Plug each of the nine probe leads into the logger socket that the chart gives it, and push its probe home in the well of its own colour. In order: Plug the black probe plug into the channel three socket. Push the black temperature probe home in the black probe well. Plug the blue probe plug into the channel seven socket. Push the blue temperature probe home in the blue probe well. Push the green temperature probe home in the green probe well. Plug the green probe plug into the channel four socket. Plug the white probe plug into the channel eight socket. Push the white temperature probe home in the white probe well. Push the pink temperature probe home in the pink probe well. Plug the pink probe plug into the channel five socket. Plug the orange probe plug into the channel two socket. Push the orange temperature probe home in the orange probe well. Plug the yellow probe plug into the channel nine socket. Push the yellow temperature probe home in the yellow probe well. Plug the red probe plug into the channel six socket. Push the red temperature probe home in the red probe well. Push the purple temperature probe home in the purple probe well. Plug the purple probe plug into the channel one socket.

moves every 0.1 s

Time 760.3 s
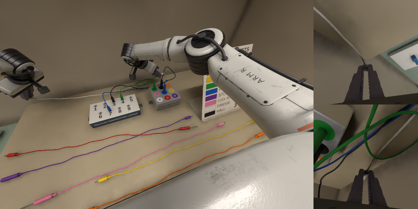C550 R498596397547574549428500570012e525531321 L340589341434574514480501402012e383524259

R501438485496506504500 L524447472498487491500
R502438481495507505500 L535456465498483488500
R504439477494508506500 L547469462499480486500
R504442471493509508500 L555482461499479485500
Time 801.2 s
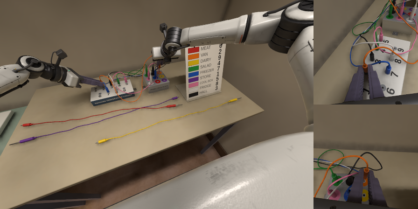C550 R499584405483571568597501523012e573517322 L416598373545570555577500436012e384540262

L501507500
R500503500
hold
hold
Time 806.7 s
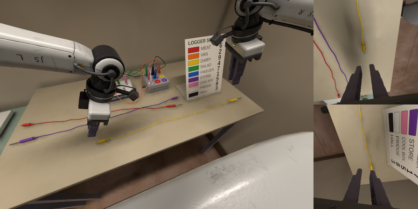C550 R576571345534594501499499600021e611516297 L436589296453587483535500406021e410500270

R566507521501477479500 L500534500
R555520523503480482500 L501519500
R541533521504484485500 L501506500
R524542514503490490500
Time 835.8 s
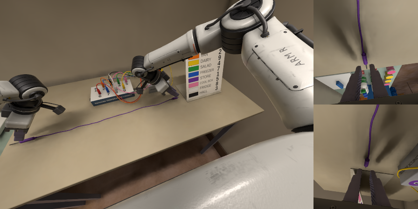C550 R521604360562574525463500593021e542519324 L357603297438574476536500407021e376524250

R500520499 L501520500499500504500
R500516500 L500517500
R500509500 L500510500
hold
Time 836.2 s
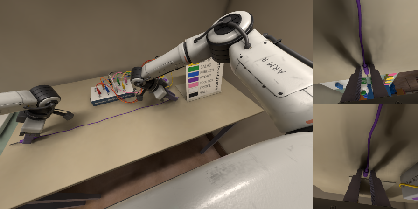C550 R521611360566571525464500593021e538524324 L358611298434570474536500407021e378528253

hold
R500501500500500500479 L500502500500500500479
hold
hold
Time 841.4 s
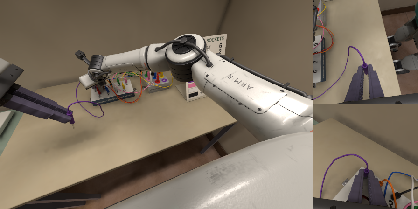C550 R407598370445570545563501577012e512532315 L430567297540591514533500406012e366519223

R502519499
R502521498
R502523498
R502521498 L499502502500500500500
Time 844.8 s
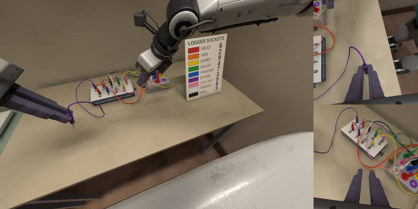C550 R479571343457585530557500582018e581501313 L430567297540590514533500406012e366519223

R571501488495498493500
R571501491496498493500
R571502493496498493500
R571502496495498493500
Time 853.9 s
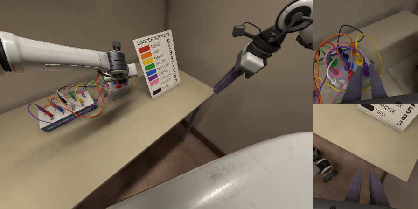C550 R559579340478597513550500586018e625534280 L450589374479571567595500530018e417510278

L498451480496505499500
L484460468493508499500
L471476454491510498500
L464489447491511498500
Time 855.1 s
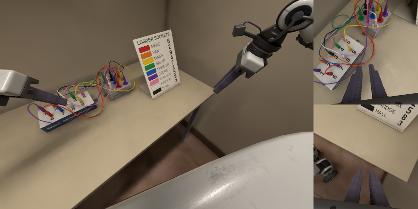C550 R559579340477597513550500586018e625534280 L409571312505590543599500488018e368507217

L456501446491509502500
L456502446491509502500
L456503448492509502500
L456505451492509502500
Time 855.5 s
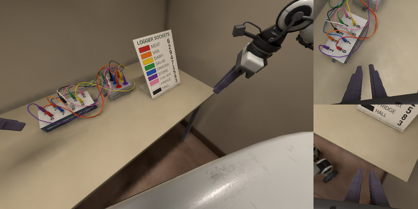C550 R559579340477597513550500586018e625534280 L390571289509594533597500474018e365523196

L460509455492508502500
L472517469495505502500
L485521484497502502500
L493515493
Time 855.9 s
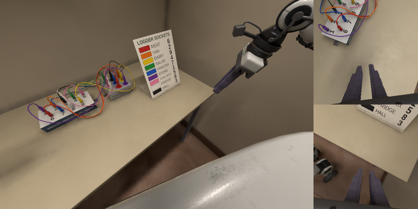C550 R559579340478597513550500586018e625534280 L379577275509596526594500466018e366534186

hold
hold
hold
L500501500
hold
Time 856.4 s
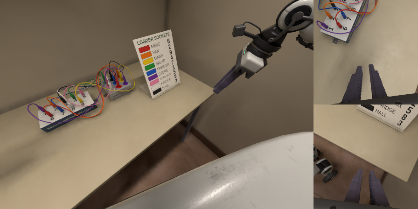C550 R559579340478597513550500586018e625534280 L378578274508597525594500466018e366534186

hold
hold
hold
hold
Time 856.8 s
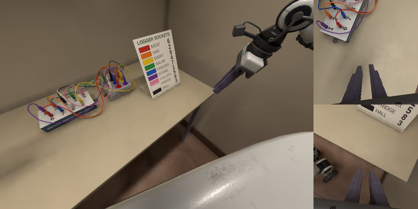C550 R559579340478597513550500586018e625534280 L378579274508597525594500466018e366534186

hold
hold
hold
hold
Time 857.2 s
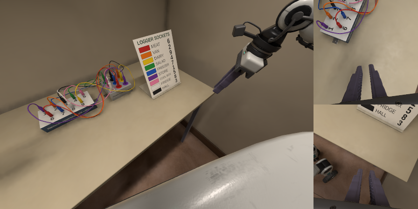C550 R559579340478597513550500586018e625534280 L378579274508597525594500466018e366534186

done
